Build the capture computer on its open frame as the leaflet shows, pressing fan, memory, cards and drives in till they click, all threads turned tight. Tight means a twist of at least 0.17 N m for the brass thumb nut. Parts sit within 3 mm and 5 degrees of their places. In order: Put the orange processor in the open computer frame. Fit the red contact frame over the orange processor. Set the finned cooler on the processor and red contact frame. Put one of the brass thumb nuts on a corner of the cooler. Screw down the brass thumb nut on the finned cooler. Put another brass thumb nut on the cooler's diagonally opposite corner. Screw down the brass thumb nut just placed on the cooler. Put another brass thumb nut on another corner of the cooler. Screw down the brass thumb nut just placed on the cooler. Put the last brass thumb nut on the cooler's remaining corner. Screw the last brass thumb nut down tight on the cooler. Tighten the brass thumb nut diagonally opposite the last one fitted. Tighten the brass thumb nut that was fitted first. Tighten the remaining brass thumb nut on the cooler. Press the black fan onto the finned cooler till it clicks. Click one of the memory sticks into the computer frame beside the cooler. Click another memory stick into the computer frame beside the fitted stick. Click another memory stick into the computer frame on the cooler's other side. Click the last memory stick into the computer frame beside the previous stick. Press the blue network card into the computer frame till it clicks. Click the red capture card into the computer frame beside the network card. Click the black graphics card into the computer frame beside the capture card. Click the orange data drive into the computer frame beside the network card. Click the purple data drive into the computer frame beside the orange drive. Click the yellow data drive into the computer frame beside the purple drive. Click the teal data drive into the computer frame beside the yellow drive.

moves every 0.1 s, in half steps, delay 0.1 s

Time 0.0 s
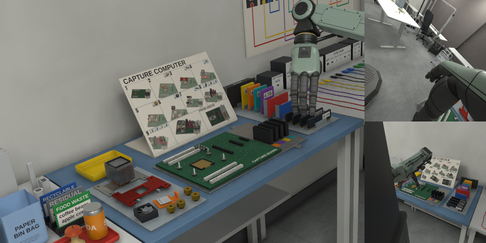C521 R577616571500600500467500406115t519487648i527625649m505626650r484626645e638562536

hold
Rm500498500
Ri497500500m500477498r500488501
Ri495500500m501448482r500451492
Ri493500499m502436455r502430465
Rm502455450r503442438
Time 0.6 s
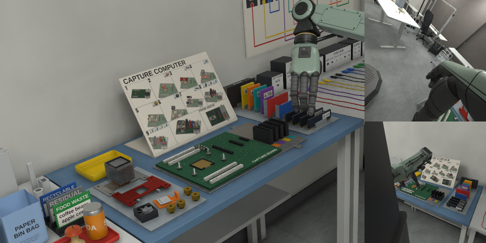C521 R577616571500600500467500406098t519487648i523624649m506584639r483590643e638562536

Rm502481465r503474446
Rm501496487r501495471
Rm500498492
Ri500501500m500500494
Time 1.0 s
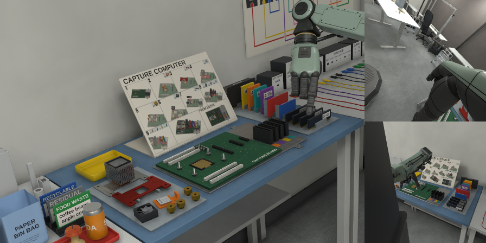C521 R577616571500600500467500406081t520487647i520621650m508553595r486548581e638562536

R491500489t500503501i500497500m500500496r500500499
R478500473t500507501i500493500
R461502456t500510501i500491500
R446502439t500511500i500491500
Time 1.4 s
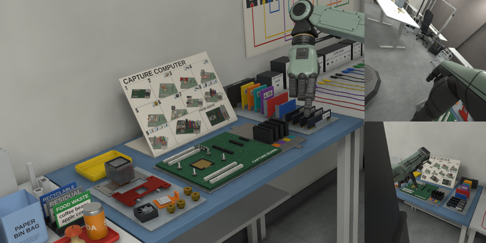C521 R574616567500600500467500406072t520492649i520615650m508553590r487548580e637562535

R437502428t500510500i500490500
R435502426t500510500i500490500
R435502426t500510500i500495500
R435500426t500504500i500497500
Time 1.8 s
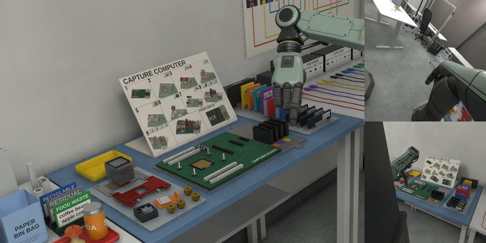C521 R560616551501600500467500406053t520505649i520602650m508553590r487548580e632563528

R435500426t500504500
R433502426t500504500i500494500m500500499
R433502426t500518499i501481499m500500497r500500497
R435502426t500501500i500501500m500499500r501500500
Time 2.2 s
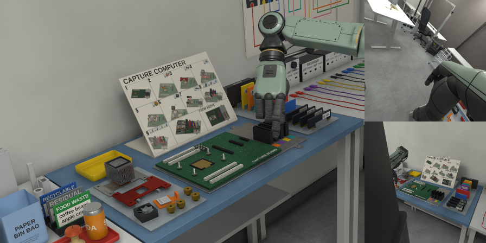C521 R545617535501600500467500406044t520512649i520598650m508553589r487548580e624561521

R435502426m500500501r500500501
R435500426
R435500426
R433500426
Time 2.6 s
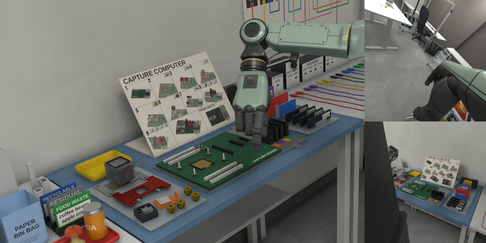C521 R531617518501600500467500406045t520512649i520600650m508552589r487548580e615557515

R435502428
R440502432
R450500443
R463498458
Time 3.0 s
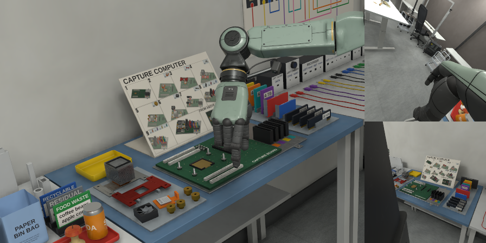C521 R517618502501600500467500406046t520512649i520601650m508553590r487548580e604548509

R479500477
R492500493
hold
hold
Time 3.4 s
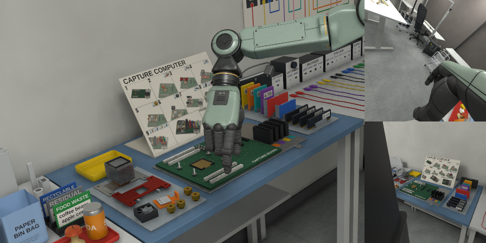C521 R513618498500600500467500406046t520512649i520601650m508553590r487548580e599541507

hold
R500500498
R500500496 B500500499
B500500497
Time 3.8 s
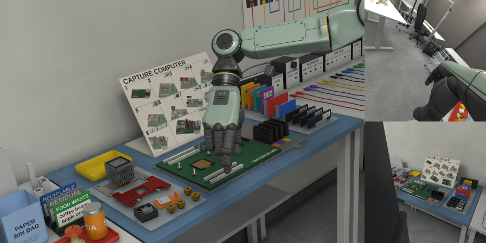C521 R513618498500600500467500406046t520512649i520601650m508553590r487548580e599542507

R502500498 B501500496
R502500496 B501500494
R501500492500498500500 B501500493
R501498490 B500500492
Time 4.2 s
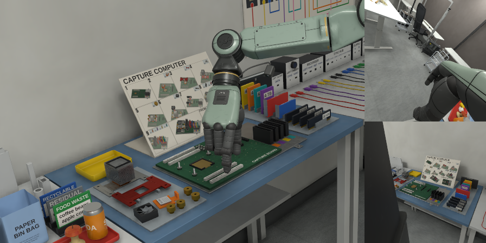C521 R513618499500600500466500406046t520512649i520601650m508553590r487548580e600542507

R501498488500498500500 B501500491
R503500484500496500500 B501500490
R502500480500496500500 B501500489
R502500478500496500500 B501500487
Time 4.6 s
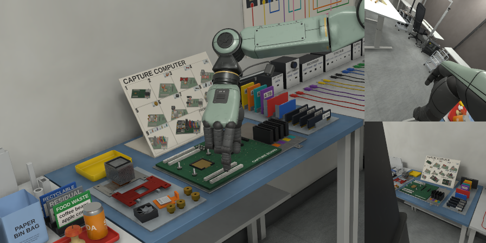C521 R513618501500600500465500406046t520512649i520601650m508553590r487548580e600543508

R502500478500496500500 B502500486
R501500476500494500500 B502500485
R502500469500494500500 B501500485
R503498467500494500500 B501500483
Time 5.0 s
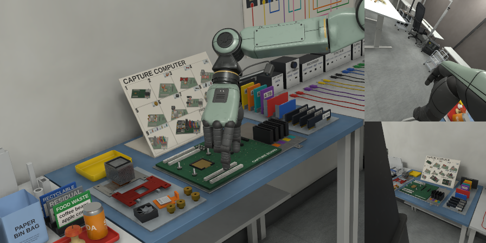C521 R513618502500600500465500406046t520512649i520601650m508553590r487548580e600544508

R505500467500494500500 B502500482
R502500465500494500500 B502500482
R503500459500494500500 B502500481
R502498459500494500500 B502500480
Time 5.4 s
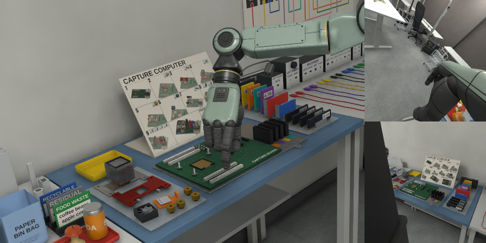C521 R513618503500600500464500407046t520512649i520601650m508553590r487548580e600546508

R504500460498492500500 B503500479
R503500458498492500500 B502500479
R503500456500492500500 B502500478
R502500454500492500500 B502500477
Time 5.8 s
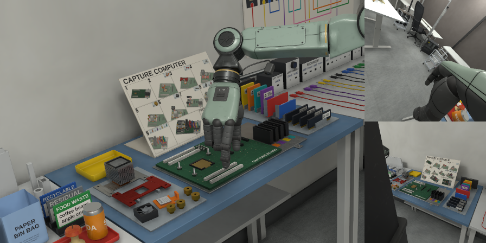C521 R513618504500600500463500407046t520512649i520601650m508553590r487548580e601549508

R503500453500492500500 B503500477
R503500449500490500500 B503500477
R502500449500490500500 B503500476
R501500449500492500500 B502500476
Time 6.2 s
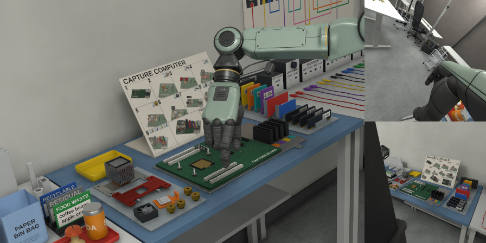C521 R513618505500600501463500407046t520512649i520601650m508553590r487548580e601551508

R503500450498492501500 B502500476
R505500447497490499500 B502500476
R502498447499490498500 B503500475
R501498447500490500500 B503500475
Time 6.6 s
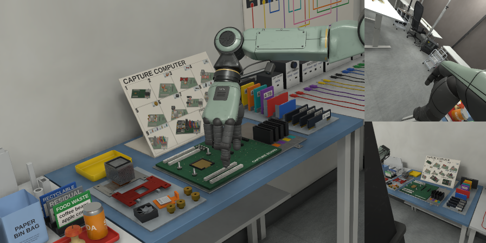C521 R513618506500600500463500407046t520512649i520601650m508553590r487548580e601553508

R502500446500490500500 B503500475
R503502445500490500500 B502500476
R504500446500490500500 B502500476
R503500446498490501500 B503500476
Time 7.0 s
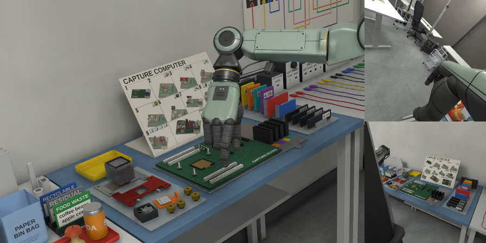C521 R513618506500600500463501407046t520512649i520601650m508553590r487548580e601555508

R502498446498490501500 B503500477
R501500446500492500500 B502500477
R502500448500492500500 B502500477
R503500451499492498500 B503500478
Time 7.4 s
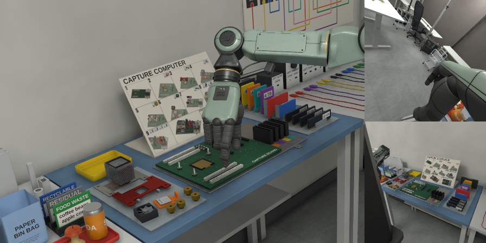C521 R513618506500600500463500407046t520512649i520601650m508553590r487548580e601557508

R502500451500490500500 B503500479
R503500450500490500500 B502500479
R503500452500492500500 B502500480
R502500454500492500500 B502500481
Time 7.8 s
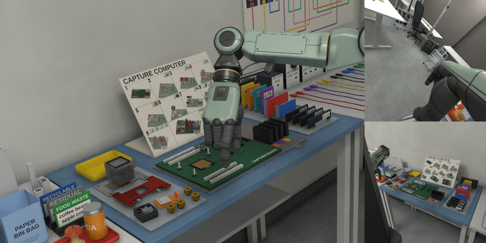C521 R513618505500600501463500407046t520512649i520601650m508553590r487548580e601559507

R502500456499492498500 B502500481
R503500458497492500500 B502500482
R502500460498492501500 B502500483
R501500460500494500500 B501500485
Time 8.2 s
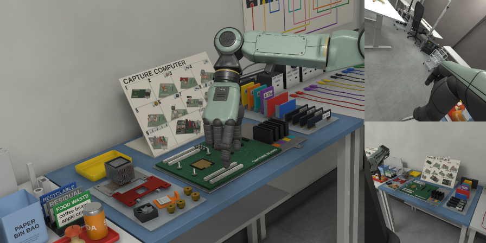C521 R513618505500600500464500407046t520512649i520601650m508553590r487548580e601560507

R501498460500494500500 B501500485
R501500465500494500500 B501500486
R502500469500494500500 B502500487
R502500469500494500500 B502500489
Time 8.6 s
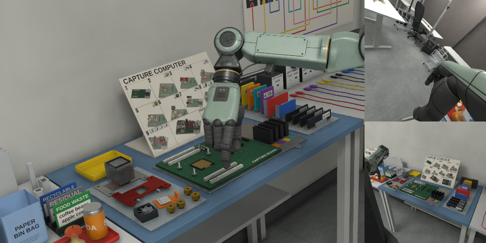C521 R513618504500600500464500407046t520512649i520601650m508553590r487548580e601561507

R500500470500494500500 B501500490
R500500473 B500500491
R502498479500496500500 B501500492
R503498480 B501500493
